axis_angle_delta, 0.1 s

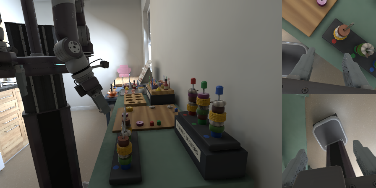R 309 -115 231, 0 0 -100, -26 -97 0, 94. L 400 161 148, 3 40 -92, 100 -7 0, 55. Base. Camera 921 -23 317, -81 55 -23, 57 82 -4

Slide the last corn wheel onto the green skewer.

right position: 0.0 0.0 0.0; rotation: -0.95 -0.30 -0.02 0.1
left position: -4.2 3.6 -1.1; rotation: 0.01 0.18 0.98 3.1
base: 0.0 0.0 0.0
